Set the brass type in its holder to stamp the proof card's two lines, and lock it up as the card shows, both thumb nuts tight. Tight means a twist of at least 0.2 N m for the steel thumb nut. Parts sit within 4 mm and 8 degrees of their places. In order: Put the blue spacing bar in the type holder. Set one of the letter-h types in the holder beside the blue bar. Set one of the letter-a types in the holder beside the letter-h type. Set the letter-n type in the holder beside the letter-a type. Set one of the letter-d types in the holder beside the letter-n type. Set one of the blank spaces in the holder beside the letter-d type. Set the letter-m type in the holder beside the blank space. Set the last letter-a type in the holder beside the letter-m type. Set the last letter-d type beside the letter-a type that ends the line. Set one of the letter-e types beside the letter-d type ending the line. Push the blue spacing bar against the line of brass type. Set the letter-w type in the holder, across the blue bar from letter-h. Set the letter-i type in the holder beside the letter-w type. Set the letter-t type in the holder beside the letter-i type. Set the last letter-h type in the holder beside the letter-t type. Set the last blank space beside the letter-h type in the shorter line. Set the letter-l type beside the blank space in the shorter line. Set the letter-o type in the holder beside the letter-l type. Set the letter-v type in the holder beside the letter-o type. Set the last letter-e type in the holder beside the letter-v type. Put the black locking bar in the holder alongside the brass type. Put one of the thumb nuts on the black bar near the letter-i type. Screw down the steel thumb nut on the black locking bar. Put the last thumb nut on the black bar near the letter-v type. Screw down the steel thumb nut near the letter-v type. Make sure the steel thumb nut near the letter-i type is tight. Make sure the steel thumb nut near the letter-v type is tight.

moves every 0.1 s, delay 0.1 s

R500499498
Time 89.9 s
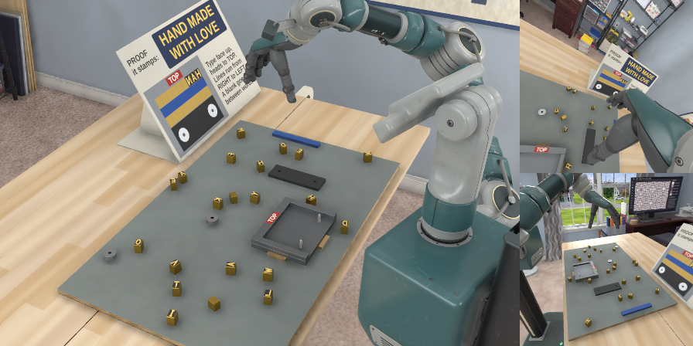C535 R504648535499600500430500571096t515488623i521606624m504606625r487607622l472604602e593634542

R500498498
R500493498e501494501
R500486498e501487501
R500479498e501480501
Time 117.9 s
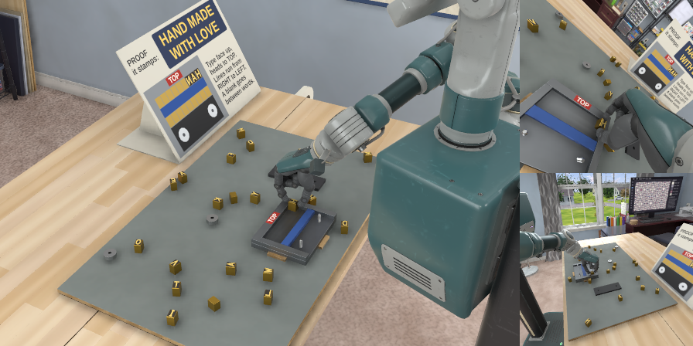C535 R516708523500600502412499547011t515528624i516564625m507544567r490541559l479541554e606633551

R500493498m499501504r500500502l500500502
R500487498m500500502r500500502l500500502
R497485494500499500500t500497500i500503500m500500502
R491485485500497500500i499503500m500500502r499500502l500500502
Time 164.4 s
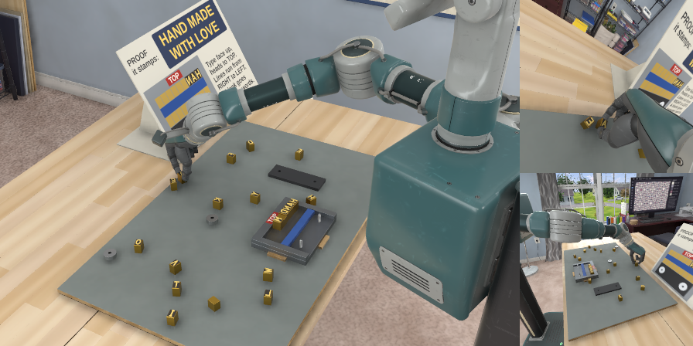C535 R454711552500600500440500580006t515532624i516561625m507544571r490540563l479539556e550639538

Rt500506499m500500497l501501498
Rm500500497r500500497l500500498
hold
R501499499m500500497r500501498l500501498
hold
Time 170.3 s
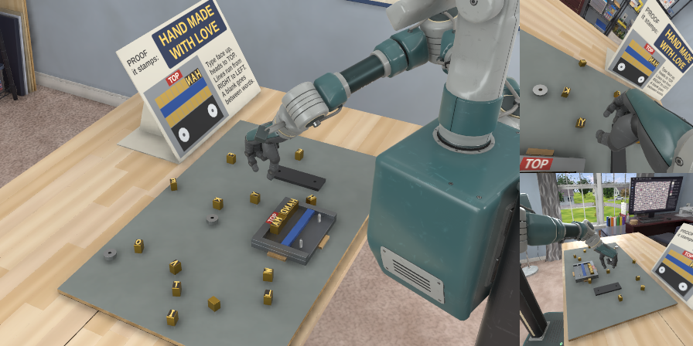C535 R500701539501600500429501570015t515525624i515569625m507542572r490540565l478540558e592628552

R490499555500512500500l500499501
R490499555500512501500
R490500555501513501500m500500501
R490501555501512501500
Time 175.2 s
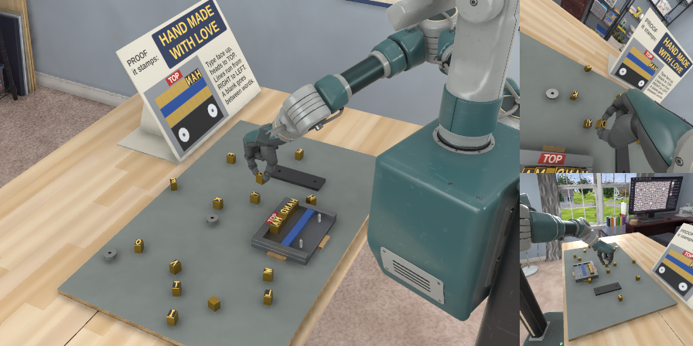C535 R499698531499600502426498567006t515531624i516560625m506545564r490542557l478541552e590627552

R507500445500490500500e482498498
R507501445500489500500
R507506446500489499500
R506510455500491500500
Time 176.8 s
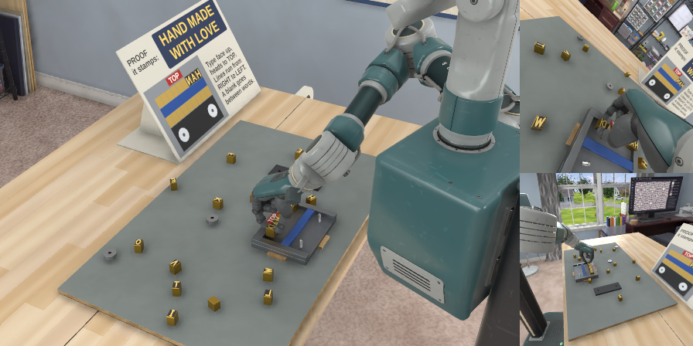C535 R504707500499600502412498548006t515531624i516560625m506545564r490542557l478541552e576634550

R501502501
hold
hold
hold
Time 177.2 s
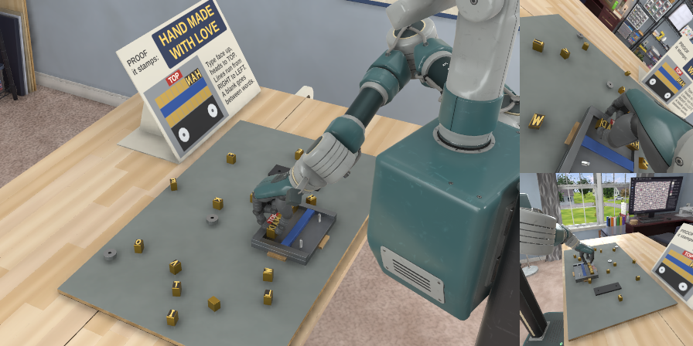C535 R505708501499600502412498548007t515530624i516561625m506545564r490542557l478541552e577635550

Rt500504499i500497499
Rt500499500i500499500
Ri500501500
Rt500498500i500502500
Rt500498500i500502500
Ri500502500
Ri500503500m500500502r500499501l500499501
Ri499502500m500499505r500500502l501498503
R500499498i499502500m500500504r500498506l500499503
R500497498m500501504r500499506l501498503
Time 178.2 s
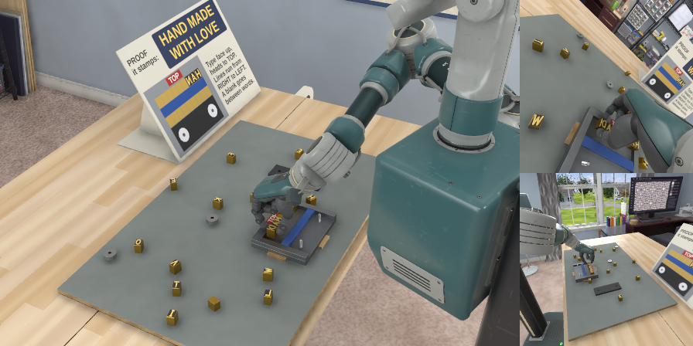C535 R505708501499600502412498548011t515528624i516564625m506544566r490542558l478540553e577634550

R500492498m500500505r500500504l500499505
R500487499m500499504r500500502
R495485503501503500500t500497500i500503500m500499504r500500502
R486486510500507500500
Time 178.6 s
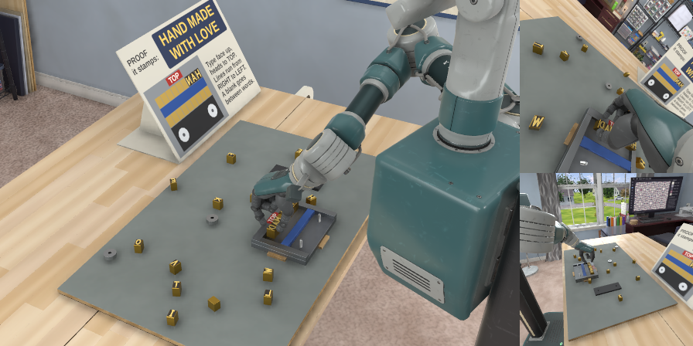C535 R505706501498600502412498548012t515528624i515565625m506544572r490541564l478539558e577633550

R473490519500512500500i500503500r500500502
R462494528500516500500
R456497533500518500500
R454499535500519500500e473498491
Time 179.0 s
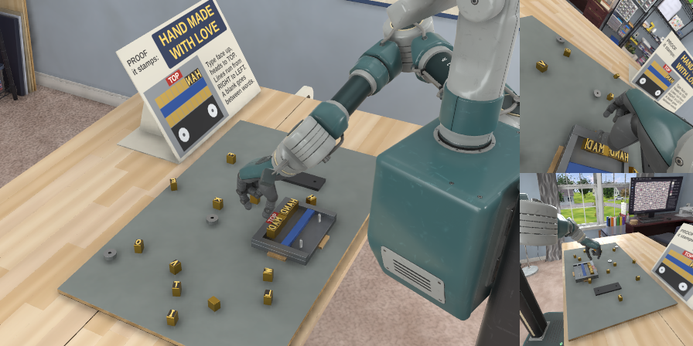C535 R495701509499600502421498561016t515525624i515568625m506544574r490541566l478539559e572630549

R454499535500519500500
R454499535500519500500
R455499535500519500500
R455499535500519501500
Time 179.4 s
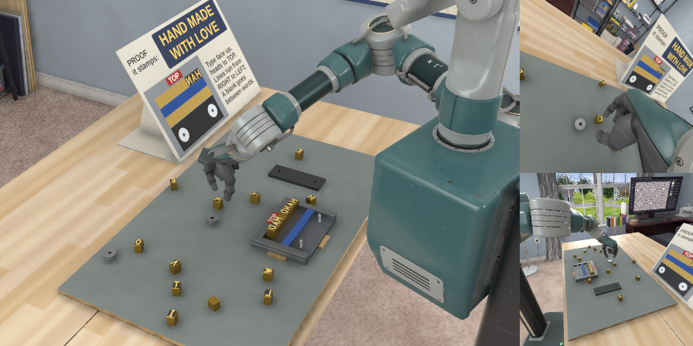C535 R476701523500600501440499580016t515525624i515569625m506544574r490541566l478539559e561630544

R454500535500520501500
R454501535500520501500
R461504529501517501500
R473508520501513501500
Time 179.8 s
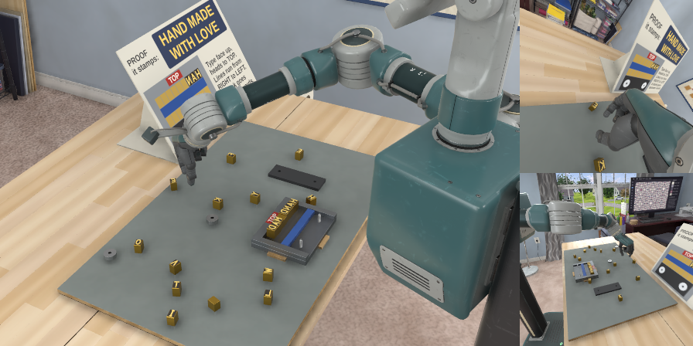C535 R457701538500600500464500593016t515525624i515569625m506544574r490541566l478539559e546634535

R485509511501508501500
hold
hold
hold
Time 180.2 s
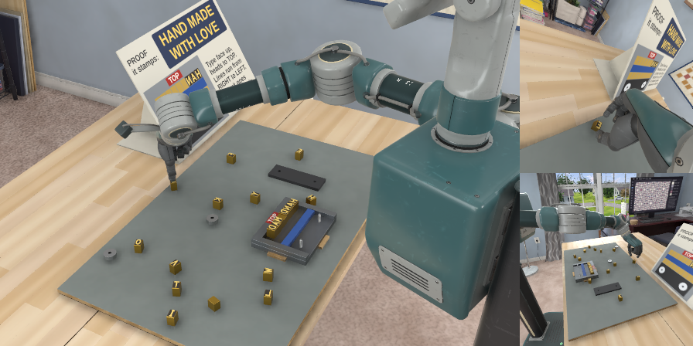C535 R449704544500600500477500597016t515525624i515569625m506544574r490541566l478539559e538637528

hold
R500508501
R501515503
R501518502500501499500
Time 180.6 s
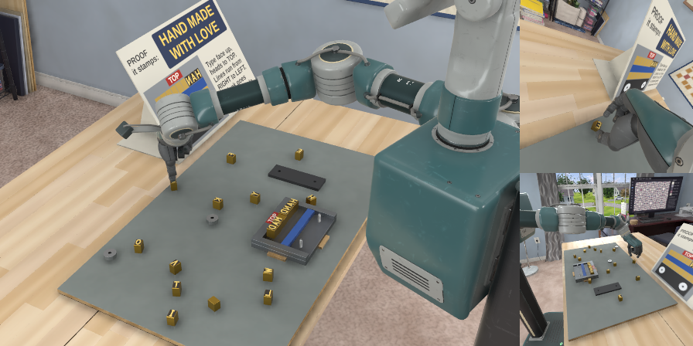C535 R449704544499600500476500597016t515525624i515569625m506544574r490541566l478539559e538638529

R501514500
R501509498
hold
hold
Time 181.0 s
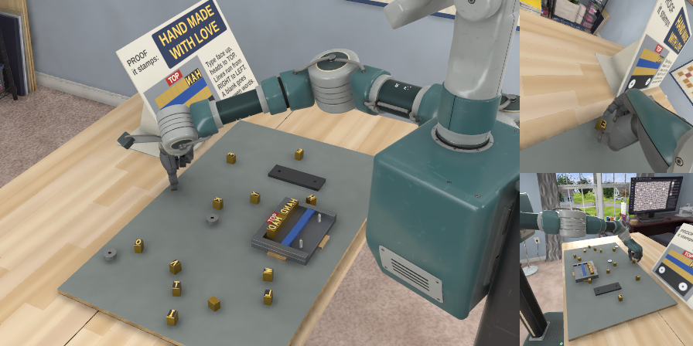C535 R450711546500600500477500597016t515525624i515569625m506544574r490541566l478539559e537641527

Rt500503500i500497500
Rt500505500i500495500
Rt500505500i500495500
Rt500505500i500495500
Rt500504500i500495500
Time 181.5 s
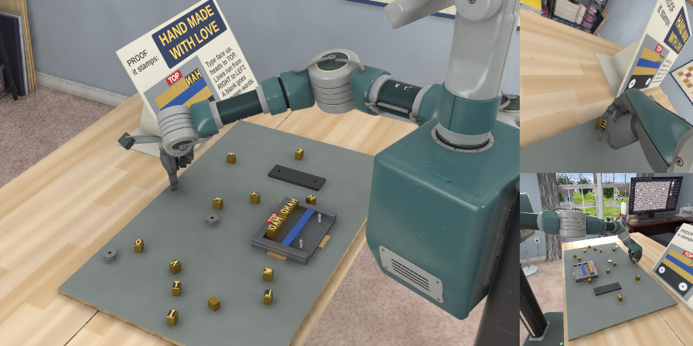C535 R450711546500600500477500597010t515529624i515565626m506544574r490541566l478539559e537641527

Rt500504500
Rt500501499i500497499
Rt501506498i501494498m500500498r500500498l501501499
Ri501493498m500500497r500500497l501501497
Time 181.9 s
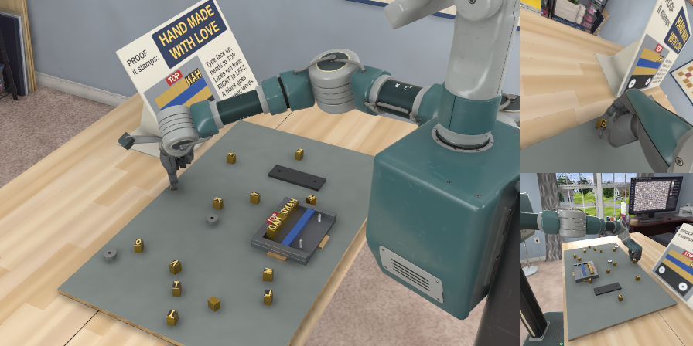C535 R450711546500600500477500597006t515531625i515562626m506544574r490541566l478539559e537641527

Rt501508498
Rm500500497r500500497
Rm500500497r500500497l500500498
Rm500500497l500500498
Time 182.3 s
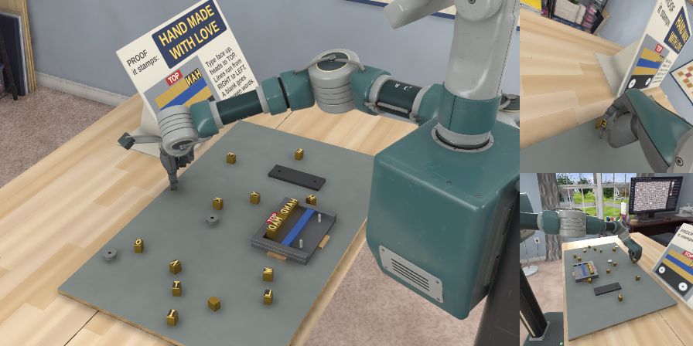C535 R450711546500600500477500597005t515532624i515561625m507544571r490541563l479540556e537641527

R500497499m500500497r500500497l500500498
R500485499m500500497l500501498
R502472496500499500500
R513467486501492501500m500500497r500501498l500501498
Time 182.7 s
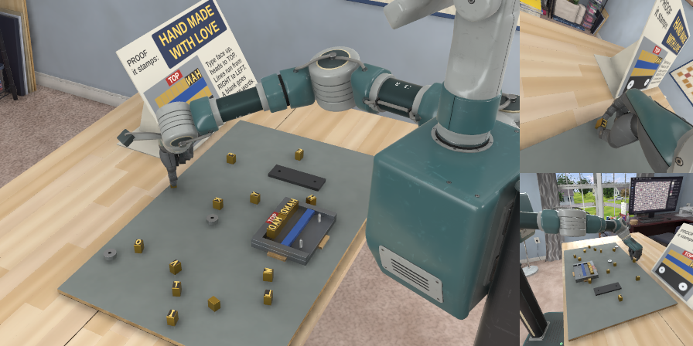C535 R450708546500600500477500597006t515532624i515561625m507544567r490541559l478540554e537640528

R527473473501486500500
R539483465501482500500
R543493460501481500500
R544499458501481499500
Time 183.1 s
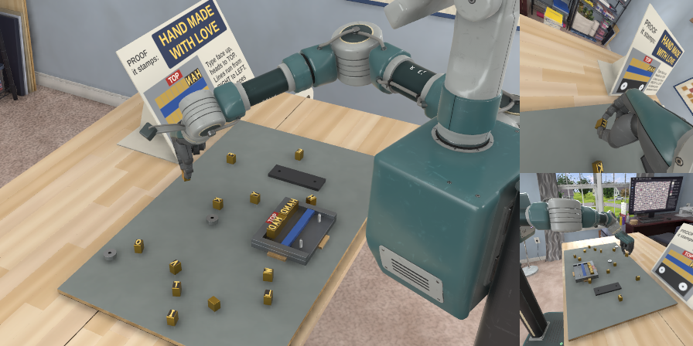C535 R461698535499600502459498591006t515532624i515561625m507544565r490541558l478541552e547631537

R543501457501482499500
R543501457501481499500
R543501457500481500500
R543500458500481500500
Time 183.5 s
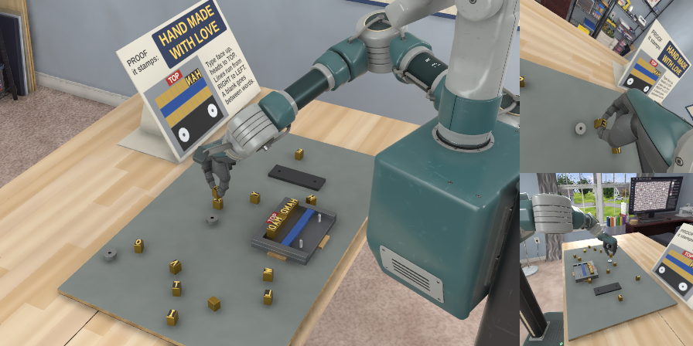C535 R479698518498600504436496577006t515532624i515561625m507544565r490541558l478541552e560628544

R544501458501481500500
R543504458501481500500
R540508460501482500500
R530514470500486499500
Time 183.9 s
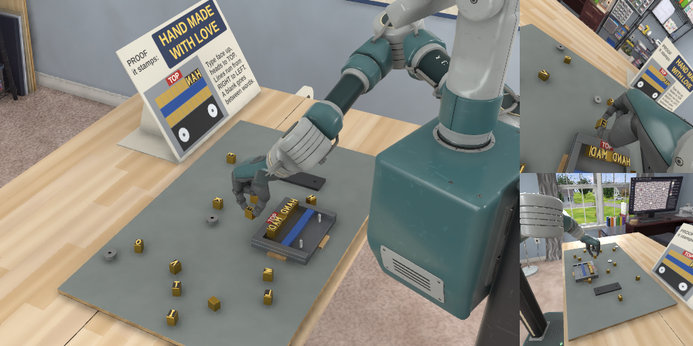C535 R496699502496600505418494557006t515532624i515561625m507544565r490541558l478541552e568628547

R517517482500490499500
R507513492500494500500
hold
hold
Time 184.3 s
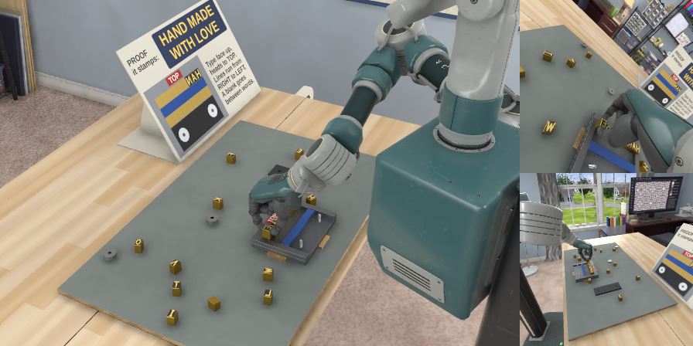C535 R503705496496600505412494546005t515532624i515561625m507544565r490541558l478541552e571632548

hold
R501501502
R502502504
R502502504500499500500
R501502501
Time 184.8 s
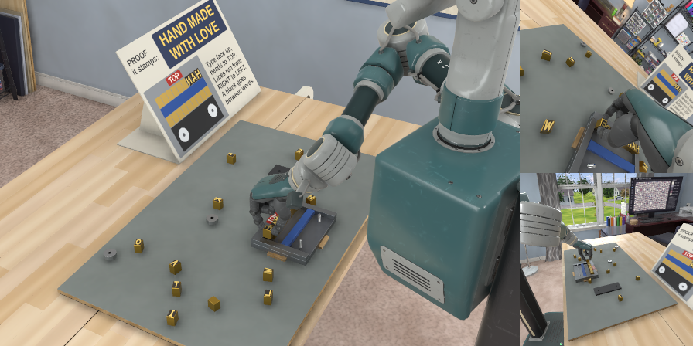C535 R503705497496600505412494547005t515532624i515561625m507544565r490541558l478541552e572632549

R500502500
R500504499
R500504499
R500505498t499506499i501493498r500501499
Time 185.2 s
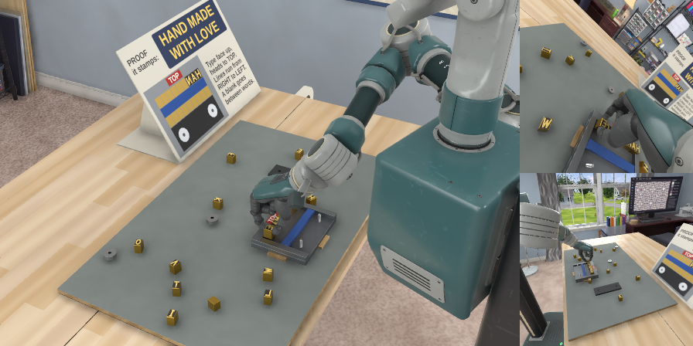C535 R503706498496600504411494546005t515532624i515561625m507544565r490541558l478541552e573633549

R499504498
R499504499
hold
Rt501507498
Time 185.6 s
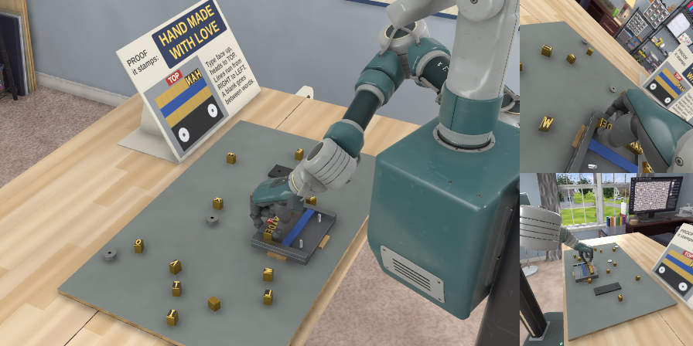C535 R503708498496600504411494546006t514531624i516560625m507544564r490542557l478541552e573634549

hold
hold
Rt500503499i500497499
Rt499500500i500499500
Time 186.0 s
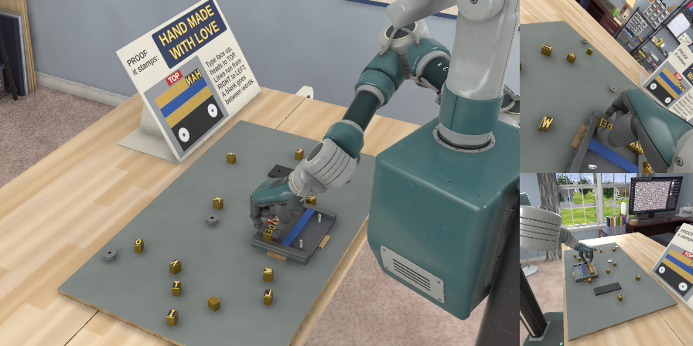C535 R503708498496600504411494546005t515532624i515560625m507544564r490542557l478541552e573634549

Rt500499500i500501500
Rt500498500i500502500
Rt500498500i500502500
Rt500497500i500503500
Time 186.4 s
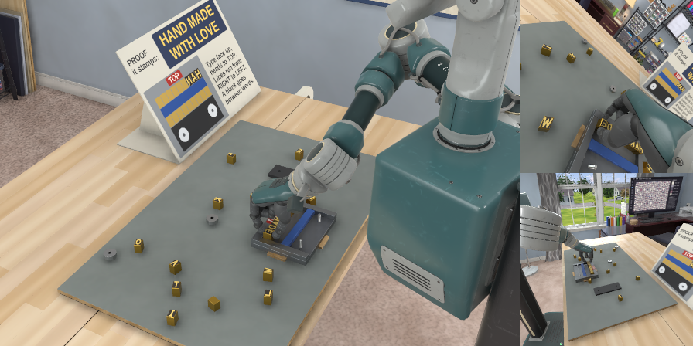C535 R503708498496600504411494546008t515530624i515562626m507544564r490542557l478541552e573634549

Rt500498500m500500501r500500501l500500501
R500500498t500499500m500499505r500499504l500499504
Rm500500504
Rm500500503l500499502
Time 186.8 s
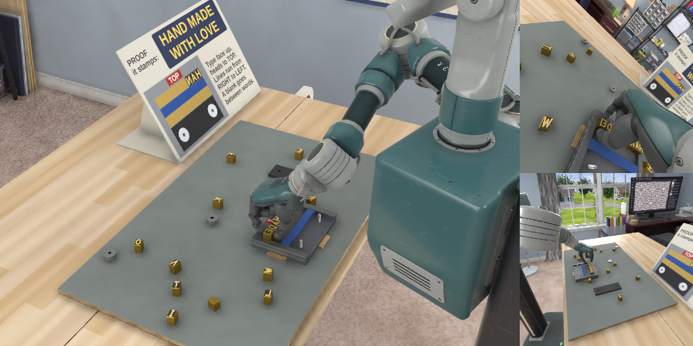C535 R503708498496600504411494546012t514528624i515565626m507544565r490542558l478541552e573634549

R500499499m500500502r500500502l500500502
R501497499m500500502r500500502
R501492498
R500487498m499500502r500500502l501500502
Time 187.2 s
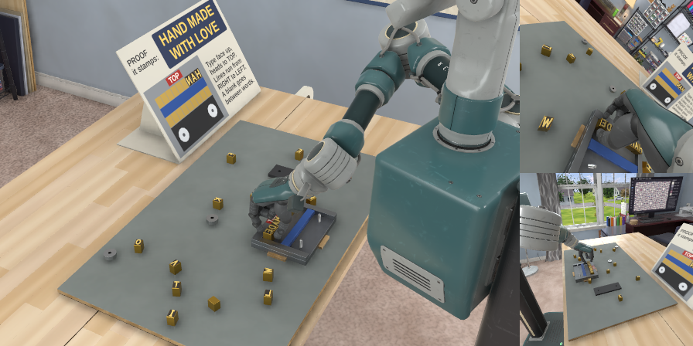C535 R503708498496600504411494546012t514528624i515565626m507543570r490541562l478540557e573634549

R501486499500505500500t501495500i500505500m499500502r500500502
R504490500500513500500t501492500i500509500m500500502
R509494501500523500500m500500502r500500502l500499501
R513496502499531499500t500495500m500500502r500499501
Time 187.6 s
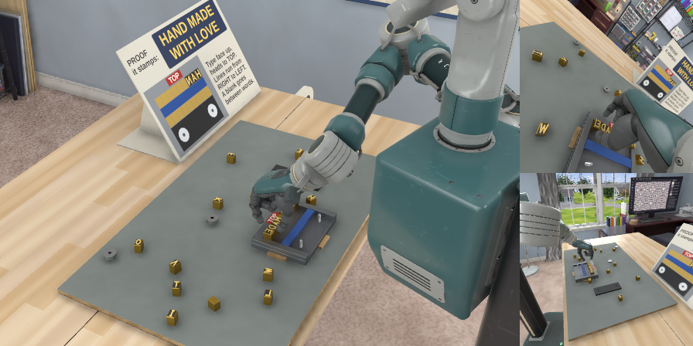C535 R504703498496600505415494553017t515524624i516569626m506543572r490541564l479540558e572632549

R516497503499535499500m500500502e480510493
R517498504499536499500r500499501e476498491
R517500504499537499500
R517500504499537500500
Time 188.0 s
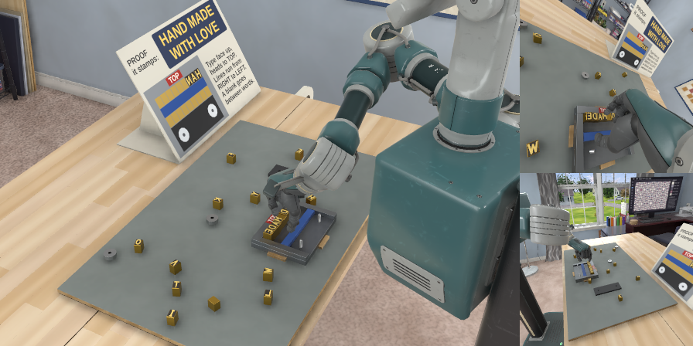C535 R511702500499600503453496588024t515519624i516574626m506543574r490540566l478539559e564634546

R518501504499537500500
R517502505500537500500
R516505504499537500500
R515509503499537500500
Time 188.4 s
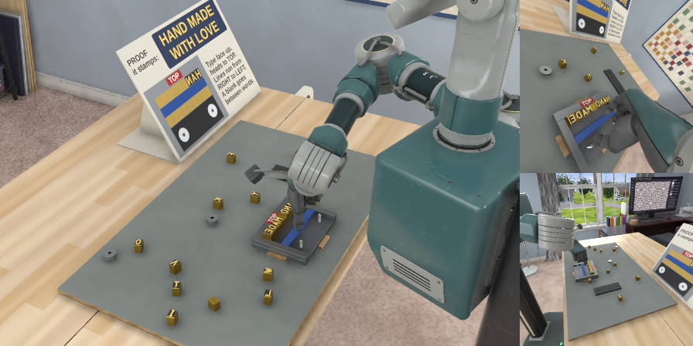C535 R518703502500600502503498600025t515519624i516574626m506543574r490540566l478539559e560640544

R511509502499533500500
R506509501500525500500
R502506500500516500500
hold
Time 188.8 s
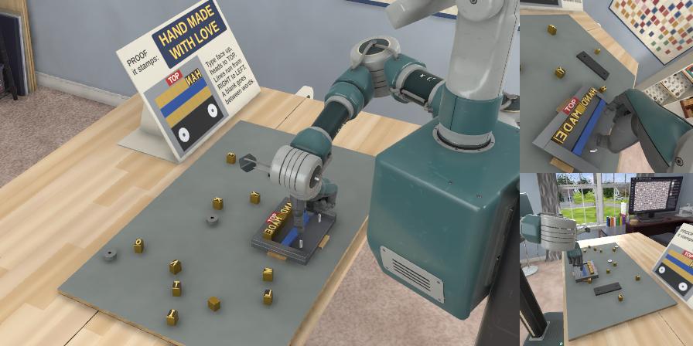C535 R522706504500600501544499590025t515519624i516574626m506543574r490540566l478539559e558641543

hold
R500500498
Re480435490
Re475420485
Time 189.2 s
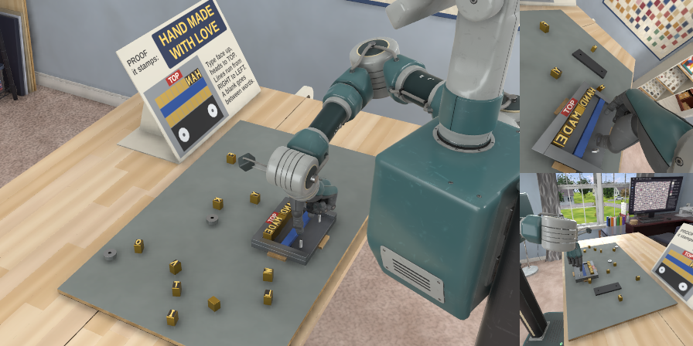C535 R522707503500600500546500589025t515519624i516574626m506543574r490540566l478539559e558642543

hold
hold
hold
R502504501
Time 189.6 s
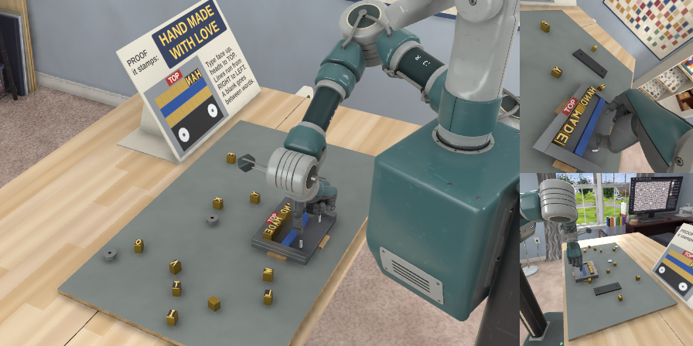C535 R522707503500600501546500589025t515519624i516574626m506543574r490540566l478539559e551622538

R503509500
R502510499
R500508499
R496504501
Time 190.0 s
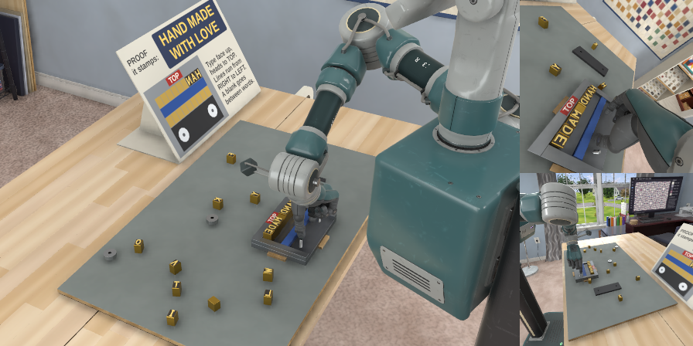C535 R523710504500600501546500589025t515519624i516574626m506543574r490540566l478539559e551624539

R493501502
R491500503
R491500503
R491499503
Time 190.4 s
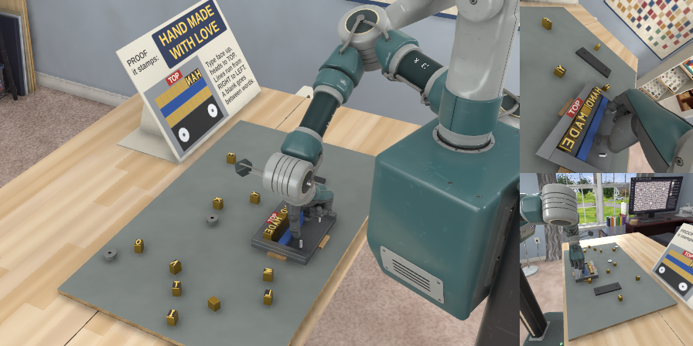C535 R520711505500600501547499589025t515519624i516574626m506543574r490540566l478539559e551624538

R491499503
R493499502
R496500501
R498500500
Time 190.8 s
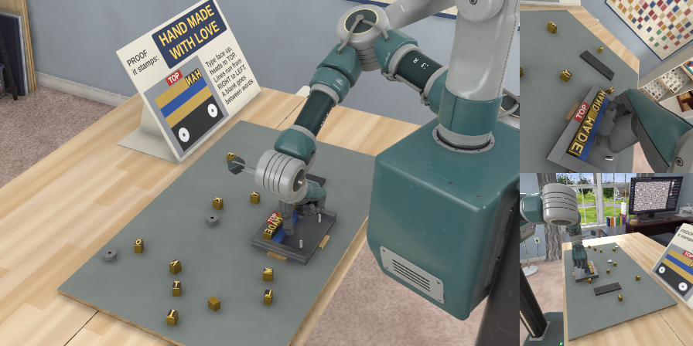C535 R517711507500600500546500589025t515519624i515574626m506543574r490540566l478539559e550624538

Ri499500500
hold
Ri500500499
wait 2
R500498498
R501495498t502500500
R503490498
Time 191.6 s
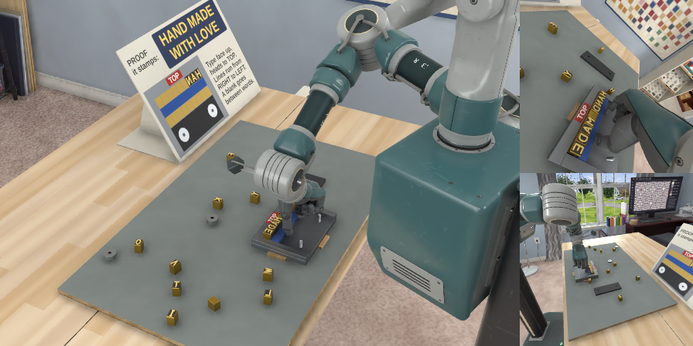C535 R517711507500600501546500589025t514519624i515574625m506543574r490540566l478539559e550624538

R504485497500499500500t501503500i500499501
R502484495500493500500t500505500i500497501
R499486493500485500500t499505500
R495488487500476500500t499500500i500499500
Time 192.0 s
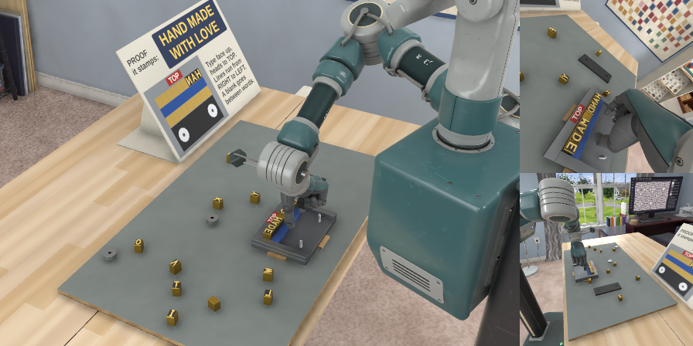C535 R518706506500600500543500590022t516521624i515574626m506543574r490540566l478539559e552621538

R492490481500470499500t500505499i501494499m500500499r500500499
R491493477500467499500t500501500i500497500m500501500r499500500
R491496476500467500500t500503499i500496499r500500499
R491498477500467500500t500506499i500494499m500500497r500500497l501501498e494488492
